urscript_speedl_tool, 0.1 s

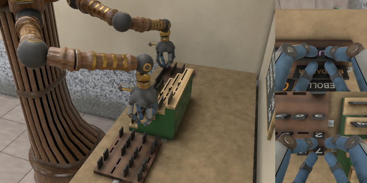R 16 744 1005, -1 100 1, 91 0 40, 28, tips 0 -23 179, 23 0 179, 0 24 179, -24 0 178. L 187 819 1752, 6 100 -3, -40 5 91, 28, tips 0 24 179, 24 0 179, 0 -24 179, -24 0 179. Base. Camera 880, -1 51 86, 100 1 0

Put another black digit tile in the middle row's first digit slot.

speedl(in_tool([-0.027, 0.000, 0.168, 0.00, 0.00, 0.00]), a=5) # right
rq_move(218) # right
set_thumb([0.000, 0.000, 0.000]) # right
set_index([0.000, 0.000, 0.000]) # right
set_middle([0.000, 0.000, 0.000]) # right
set_ring([0.000, 0.000, 0.000]) # right
speedl(in_tool([-0.004, 0.000, 0.004, 0.00, 0.00, 0.00]), a=5) # left
rq_move(218) # left
set_thumb([0.000, 0.000, 0.000]) # left
set_index([0.000, 0.000, 0.000]) # left
set_middle([0.000, 0.000, 0.000]) # left
set_ring([0.000, 0.000, 0.000]) # left
set_base([0.000, 0.000, 0.00])
